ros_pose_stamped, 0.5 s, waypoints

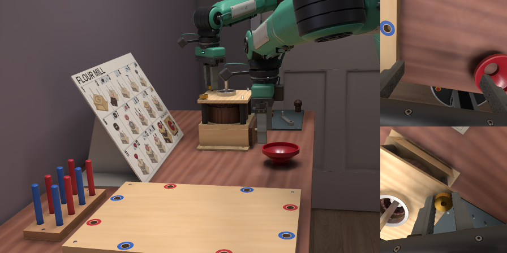R 632 -122 970, 0 0 -100, 67 -74 0, 25. L 428 249 925, 0 0 -100, -1 -100 0, 110. Base. Camera 317 1379 1253, 24 -93 -26, -97 -24 -6
right_pose: {position: {x: 0.6321, y: -0.1218, z: 0.9696}, orientation: {x: -0.933, y: -0.360, z: 0.002, w: 0.001}}
right_gripper: {position: 0.0246}
left_pose: {position: {x: 0.4283, y: 0.2486, z: 0.9252}, orientation: {x: 1.000, y: -0.005, z: -0.002, w: 0.000}}
left_gripper: {position: 0.1100}
base: {forward: 0.0000, left: 0.0000, turn_left: 0.000}

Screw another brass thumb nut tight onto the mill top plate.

right_pose: {position: {x: 0.6320, y: -0.1217, z: 0.9649}, orientation: {x: -0.953, y: -0.303, z: 0.002, w: 0.000}}
right_gripper: {position: 0.0002}
left_pose: {position: {x: 0.4284, y: 0.2488, z: 0.9251}, orientation: {x: 1.000, y: -0.005, z: -0.002, w: 0.000}}
base: {forward: 0.0001, left: 0.0000, turn_left: 0.000}
